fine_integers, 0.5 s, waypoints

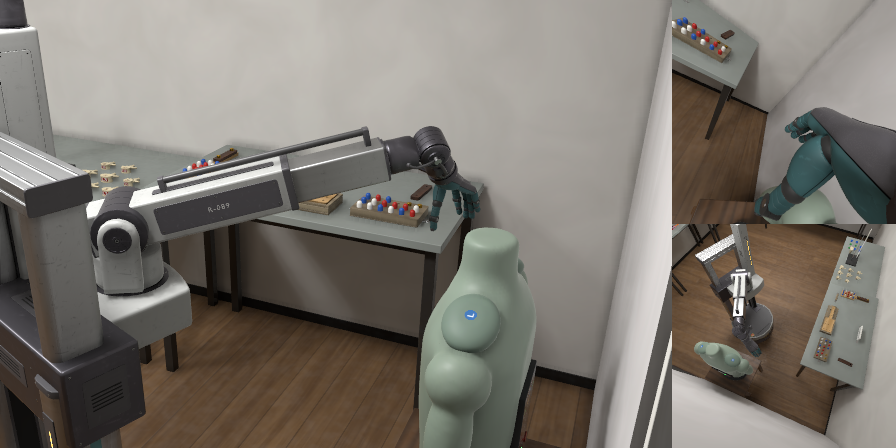R 655 -394 1034, 0 0 -100, 100 0 0, 93, tips 15 -10 122, 21 103 119, 4 105 123, -13 105 119, -28 101 98. Base. Camera -636 -1231 1673, 67 62 -40, 68 -73 2
65489,-39386,103429,22209,22207,45,9310,1481,-973,12204,2128,10337,11907,393,10506,12291,-1256,10535,11947,-2834,10150,9843,0,0,0

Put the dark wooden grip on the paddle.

65537,-39282,103425,22208,22217,-2,9310,1482,-970,12204,2128,10338,11907,393,10506,12291,-1256,10535,11947,-2834,10150,9843,10632,3859,1
